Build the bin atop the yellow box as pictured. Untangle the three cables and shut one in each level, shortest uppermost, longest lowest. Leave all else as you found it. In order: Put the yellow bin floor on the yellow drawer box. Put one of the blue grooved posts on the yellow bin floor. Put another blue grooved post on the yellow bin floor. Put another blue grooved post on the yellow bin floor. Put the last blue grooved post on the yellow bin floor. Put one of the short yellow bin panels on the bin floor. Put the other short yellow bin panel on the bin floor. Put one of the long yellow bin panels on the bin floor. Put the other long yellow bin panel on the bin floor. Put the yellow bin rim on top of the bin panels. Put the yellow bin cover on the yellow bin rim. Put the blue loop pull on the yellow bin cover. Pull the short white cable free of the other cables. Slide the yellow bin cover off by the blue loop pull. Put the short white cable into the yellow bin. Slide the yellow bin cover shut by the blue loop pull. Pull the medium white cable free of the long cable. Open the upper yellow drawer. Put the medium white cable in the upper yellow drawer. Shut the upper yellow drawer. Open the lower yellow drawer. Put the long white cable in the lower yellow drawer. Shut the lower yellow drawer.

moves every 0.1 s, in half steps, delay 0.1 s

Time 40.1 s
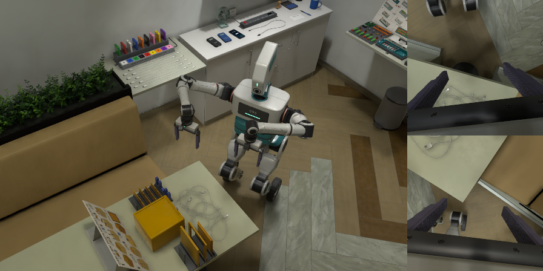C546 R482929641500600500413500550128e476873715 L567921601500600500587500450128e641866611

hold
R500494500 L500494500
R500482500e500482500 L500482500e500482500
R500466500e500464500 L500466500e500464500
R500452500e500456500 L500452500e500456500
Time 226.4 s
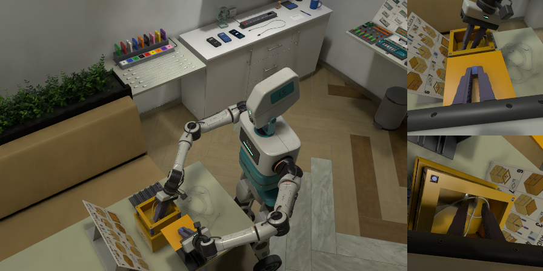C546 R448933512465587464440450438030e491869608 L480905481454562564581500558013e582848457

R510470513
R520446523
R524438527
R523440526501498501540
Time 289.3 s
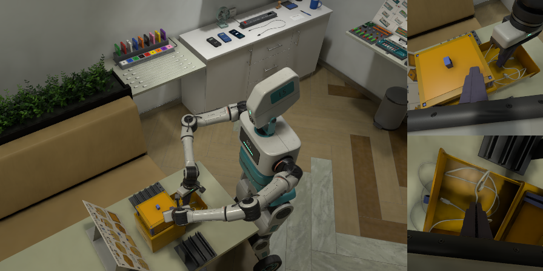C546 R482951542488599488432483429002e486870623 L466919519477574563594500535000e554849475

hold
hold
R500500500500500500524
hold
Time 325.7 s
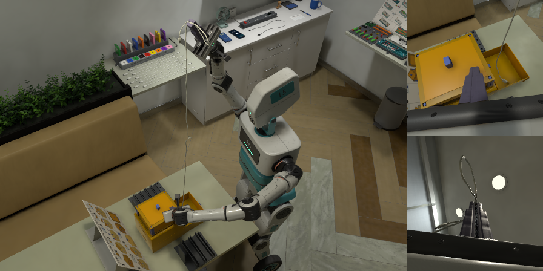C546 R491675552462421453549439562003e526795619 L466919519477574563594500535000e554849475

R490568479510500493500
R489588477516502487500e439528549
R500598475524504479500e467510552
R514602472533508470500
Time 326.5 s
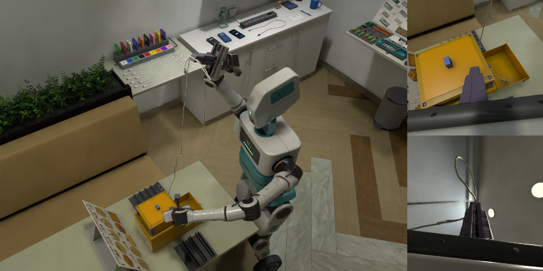C546 R494709543439453436532412535003e517797632 L466919519477574563594500535000e554849475

R514536492510500490500
hold
R499500499
hold
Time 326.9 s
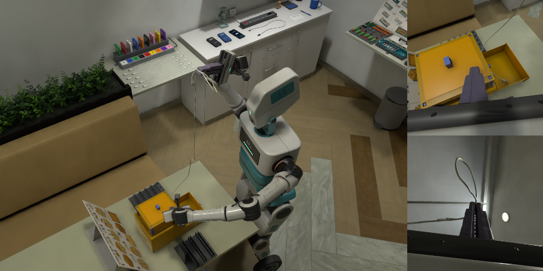C546 R498719540435465433524406526003e518796633 L466919519477574563594500535000e554849475

hold
hold
hold
hold
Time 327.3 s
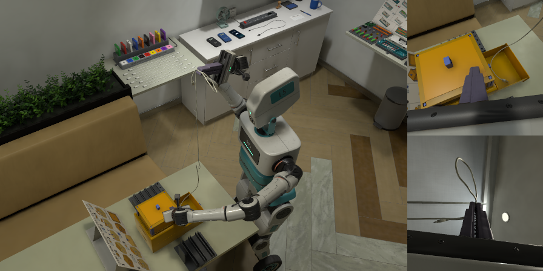C546 R498719540435464433524407526003e518796633 L466919519477574563594500535000e554849475

hold
hold
hold
hold
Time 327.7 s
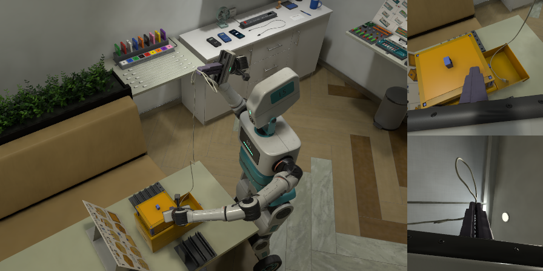C546 R498719540435464433524407526003e518796633 L466919519477574563594500535000e554849475

hold
hold
hold
hold
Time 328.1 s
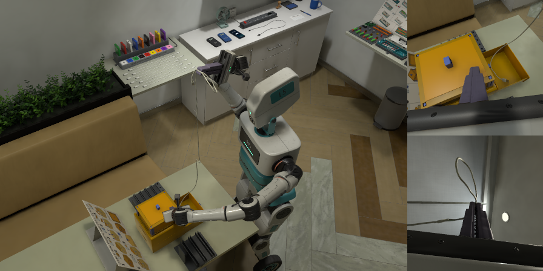C546 R498719540435464433524407526003e518796633 L466919519477574563594500535000e554849475

hold
hold
hold
hold
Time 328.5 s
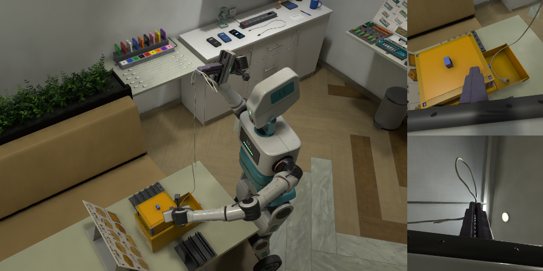C546 R498719540435464433524407526003e518796633 L466919519477574563594500535000e554849475

hold
hold
hold
hold
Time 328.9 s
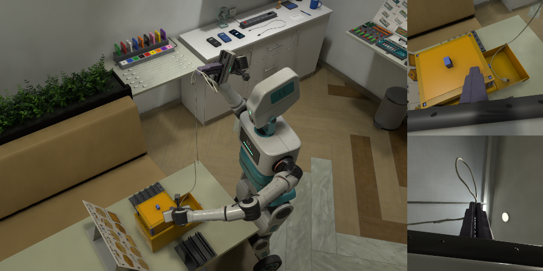C546 R498719540435464433524407526003e518796633 L466919519477574563594500535000e554849475

hold
hold
hold
hold
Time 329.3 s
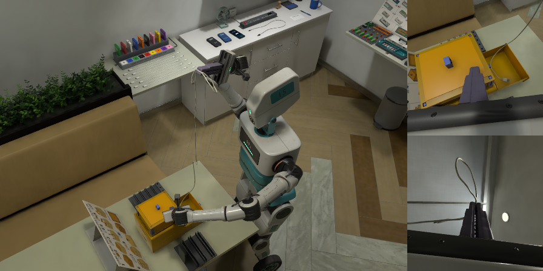C546 R498719540435464433524407526003e518796633 L466919519477574563594500535000e554849475

hold
hold
hold
R476506467501500499500
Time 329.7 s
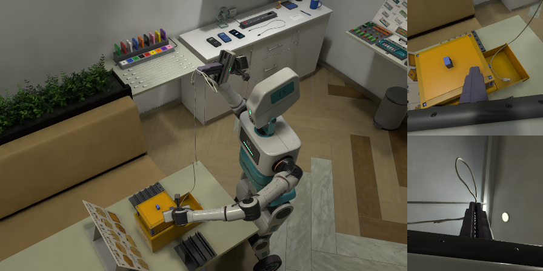C546 R498719540435464433524407526003e518796633 L466919519477574563594500535000e554849475

R454516436503500497500
R447532423506500494500e500508458
R454544433509500492500
R465562450511500489500
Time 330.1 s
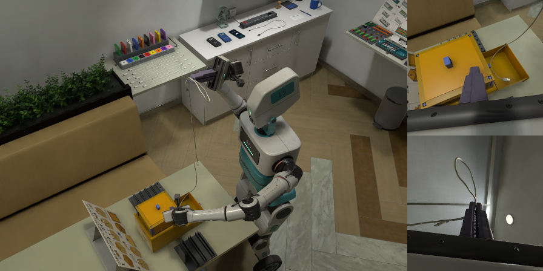C546 R491723529434468432522405524003e518798626 L466919519477574563594500535000e554849475

R476580459517500486500
R486592474520500483500
R494598491521500479500
R501598507523500477500
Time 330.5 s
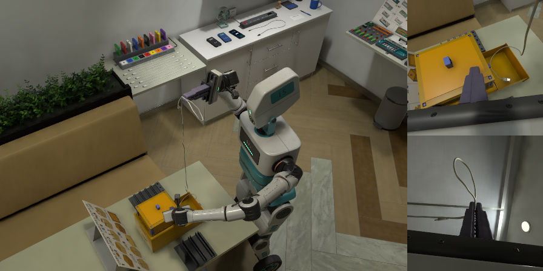C546 R485739521432482429513402513003e515801622 L466919519477574563594500535000e554849475

R506592514521500479500
R506558511514500486500
hold
hold
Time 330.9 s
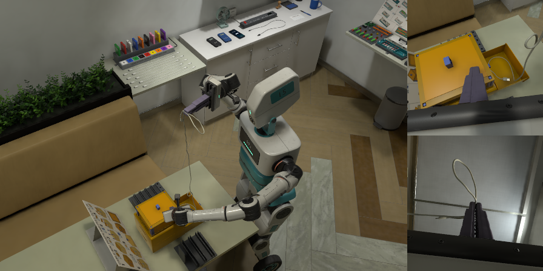C546 R486756523431501428499400500003e511803626 L466919519477574563594500535000e554849475

hold
hold
hold
hold
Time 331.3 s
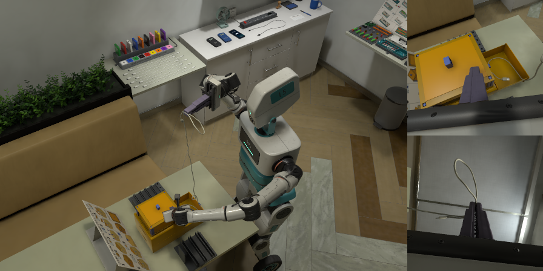C546 R486757523431502428499400499003e511803625 L466919519477574563594500535000e554849475

hold
R481508532501500499500
R466514565503500497500
R456518580506500494500e471516568
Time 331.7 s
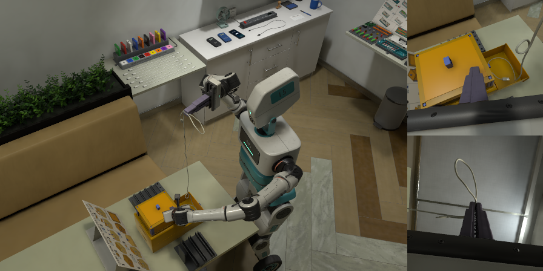C546 R485757525430502428499400499003e510803628 L466919519477574563594500535000e554849475

R457524576507500493500
R459528569507500493500
R457534568509500492500
R463546562511500489500
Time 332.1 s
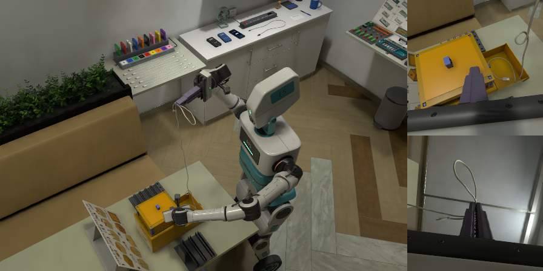C546 R476762542431507428495400495003e504808642 L466919519477574563594500535000e554849475

R471558551514500486500
R487576530518502482500
R500590514523502480500
R507596507524500479500
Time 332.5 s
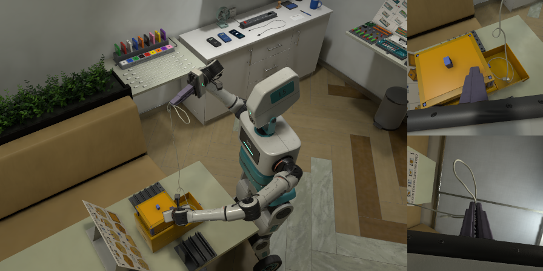C546 R470774553432521430485402485003e500814650 L466919519477574563594500535000e554849475

R507590504523500477500
R504556501514500486500
R501520499506500494500
hold
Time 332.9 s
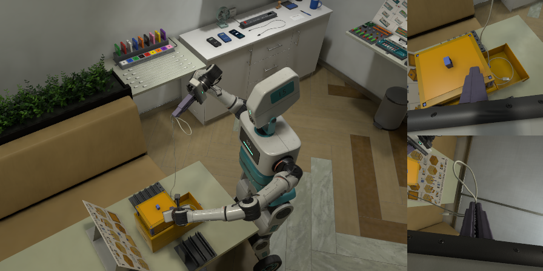C546 R472792554436540434472408471003e498816651 L466919519477574563594500535000e554849475

hold
R500500500
hold
hold
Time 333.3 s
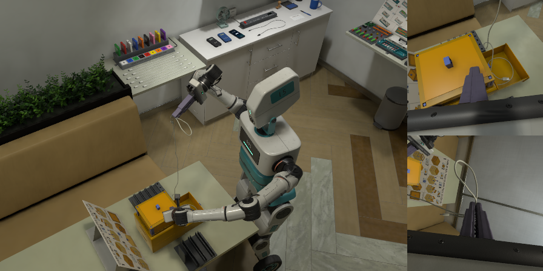C546 R472792554436541434472409471003e498816650 L466919519477574563594500535000e554849475

hold
R537502514501500499500
R575504530
R593510532503500497500e523478520
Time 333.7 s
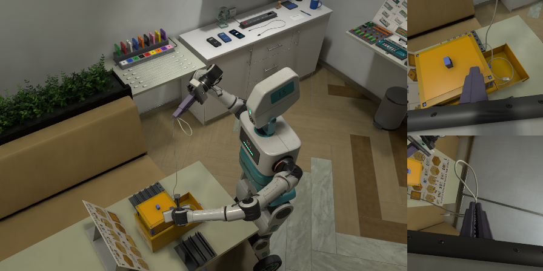C546 R475792555437541434471409471003e499815651 L466919519477574563594500535000e554849475

R590522520507500493500
R578546505511500489500
R564568493514500486500
R538586487518500482500
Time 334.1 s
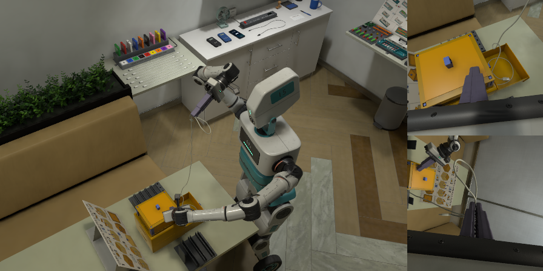C546 R496799559439547437467412466003e503811652 L466919519476574563594500535000e554849475

R513598485520500480500
R493602482520498480500
R485592482518498482500
R490556487513500487500
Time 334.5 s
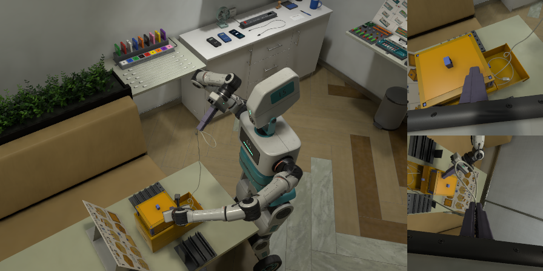C546 R499817557445562443457421456003e500814649 L466919519477574563594500535000e554849475

R497520494
hold
hold
hold
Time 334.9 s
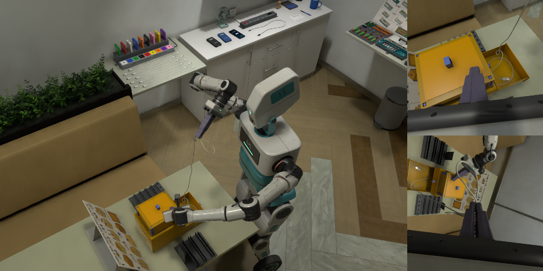C546 R497825555449568447453426452003e498816647 L466919519477574563594500535000e554849475

hold
hold
hold
R490508465501500499500
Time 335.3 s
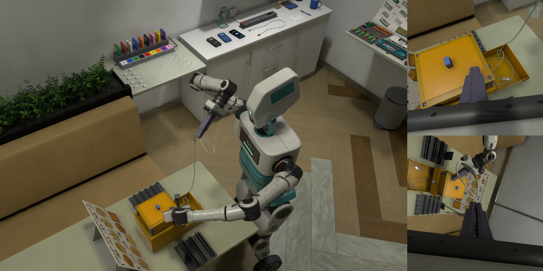C546 R497825555449567447453426452003e498816647 L466919519477574563594500535000e554849475

R481520429504500496500
R481534415506500494500
R485544422507500493500
R490556433510500490500
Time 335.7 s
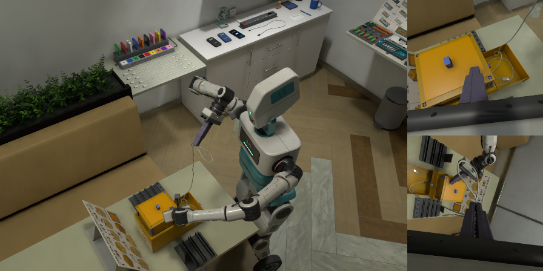C546 R494829543451570449451429450003e497816637 L466919519477574563594500535000e554849475

R493566445511500489500
R496578465514498486500
R497588486517498483500
R494592503518500482500
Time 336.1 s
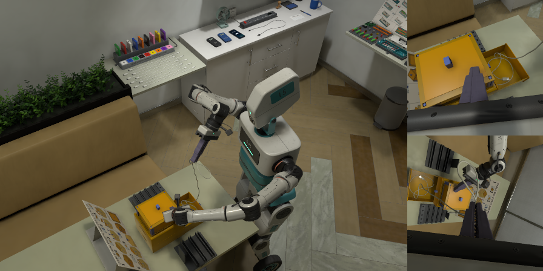C546 R493843531457579456445438443003e497820625 L466919519477574563594500535000e554849475

R490586513517500483500
R493554510511500489500
R499518504
hold
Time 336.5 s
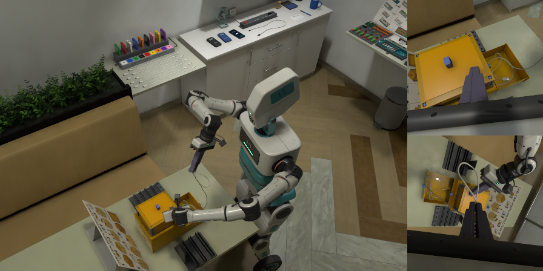C546 R492860533467588465439452437003e493827623 L466919519477574563594500535000e554849475

hold
hold
hold
hold
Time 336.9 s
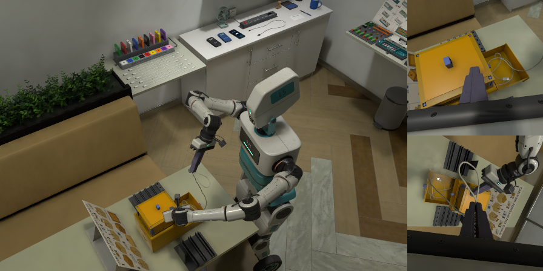C546 R492860533467588466439452437003e493827623 L466919519477574563594500535000e554849475

hold
hold
R459496510499500501500
R422494521
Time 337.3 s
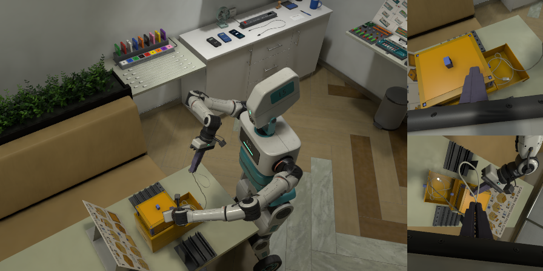C546 R492859533467588466439452437003e493827623 L466919519477574563594500535000e554849475

R411502535
R419512543501500499500
R433532546506500494500
R447552544513500490500
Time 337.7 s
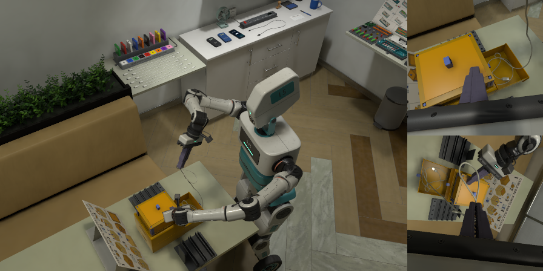C546 R473860541467588465439452437003e489833633 L466919519477574563594500535000e554849475

R470574530517502486500
R494590517520502483500
R510596513521500482500
R515590513518500482500
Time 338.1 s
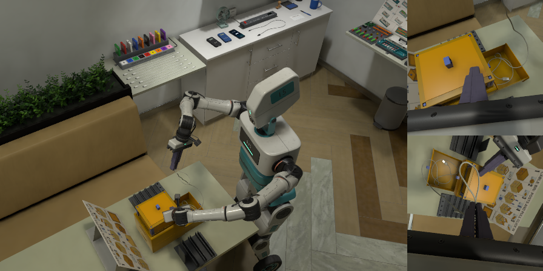C546 R468877547477595477434468432003e486840632 L466919519477574563594500535000e554849475

R511556509
R504518501503500497500
R500500500
hold
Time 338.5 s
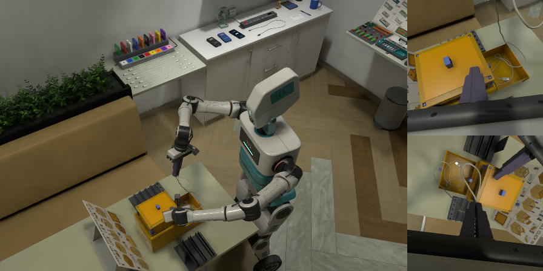C546 R470887548483597483432476430003e486843631 L466919519477574563594500535000e554849475

hold
hold
hold
R482464487493500507500
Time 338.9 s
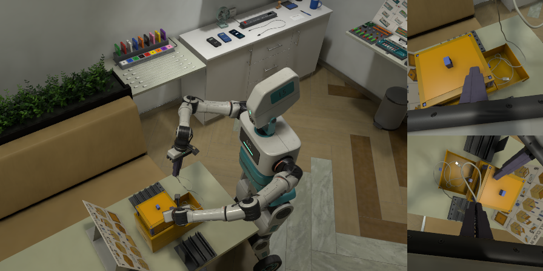C546 R470887548483597483432477430003e486843631 L466919519477574563594500535000e554849475

R463428474486500514500
R456412467483500517500
R455414466483500517500
R453416464483500517500
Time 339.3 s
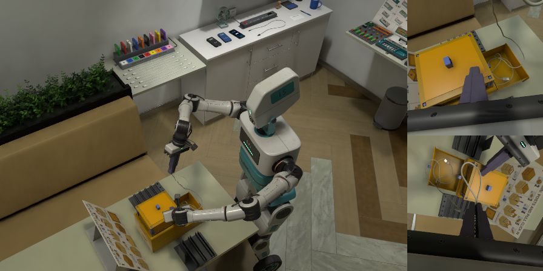C546 R464875544476594476435466433003e487838630 L466919519477574563594500535000e554849475

R454420462483500517500
R454440462487500513500
R459470464493500507500
R475524477503500497500
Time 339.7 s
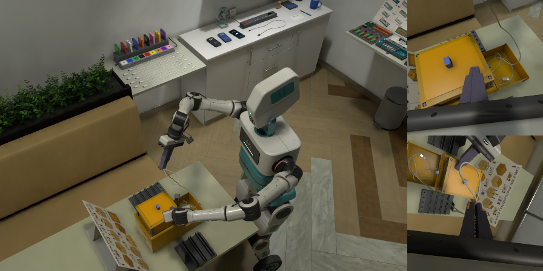C546 R453858535466587465439451437003e491832623 L466919519477574563594500535000e554849475

R492574494513500487500
R511598509518500482500
R524590516517500483500
R518554513511500489500
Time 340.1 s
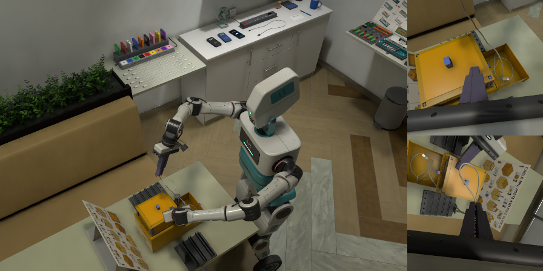C546 R452870534473592472436461434003e490836619 L466919519477574563594500535000e554849475

R506520506
hold
hold
hold
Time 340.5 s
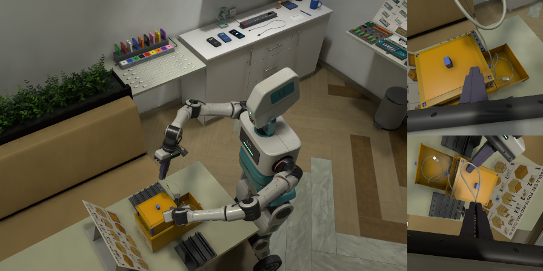C546 R455877536478595477434468432003e489839619 L466919519477574563594500535000e554849475

hold
hold
hold
hold
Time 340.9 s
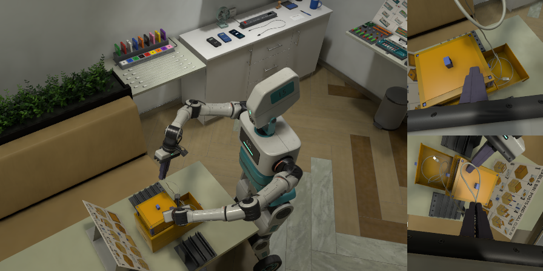C546 R455877536478595477434468432003e489839619 L466919519477574563594500535000e554849475

R528504531
R556508562501500499500
R568516577504500496500
R569530570509500492500e491506565
